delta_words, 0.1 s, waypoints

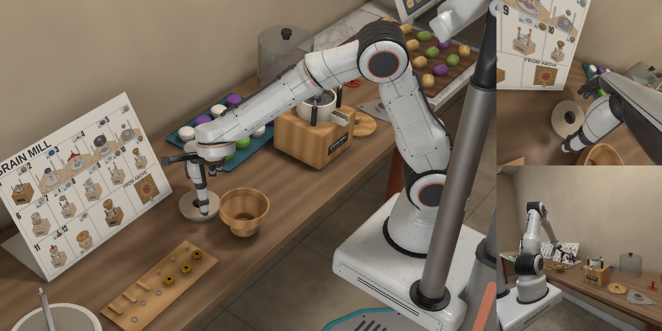R -115 1205 1379, 0 100 0, -23 0 97, 126, tips 21 -8 177, 34 140 178, 9 140 178, -14 58 94, -31 55 84. Base. Camera 1275, 1 63 78, 100 -1 0

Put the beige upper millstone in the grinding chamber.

R right 1 down 23 close 1t500501500i500500500m500500500r500500500l501500500 B501500500
